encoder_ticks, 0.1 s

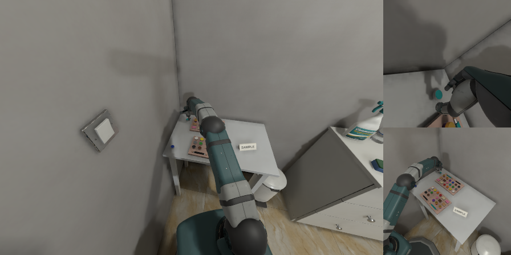R joints -4 63 48 33 -8, 835 63 40, 2 -9 -100, 98 18 0, 22, tips 15 22 124, 15 73 125, 7 43 74. Torso joints 530. Base. Camera 22 160 687, 72 -11 -68, -15 -99 0
2003,2760,2590,2418,1953,22,15,22,124,15,73,125,7,43,74,530,0,0,2048

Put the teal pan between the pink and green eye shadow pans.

2003,2767,2580,2421,1953,22,15,21,124,15,73,125,7,44,75,529,0,0,2048
